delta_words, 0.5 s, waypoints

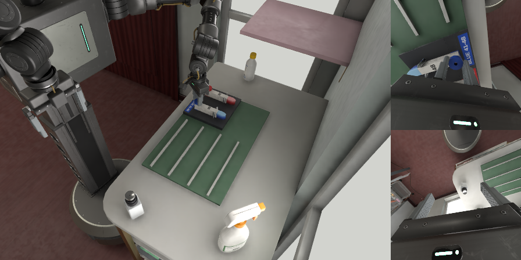R -338 548 487, 0 100 0, 63 0 78, 110. L 28 876 901, 0 100 0, -47 0 88, 32. Base. Camera 952, 2 77 64, 100 -2 0

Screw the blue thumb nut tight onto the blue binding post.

R right 0 L right 1 cw 20 close 32 B499500500
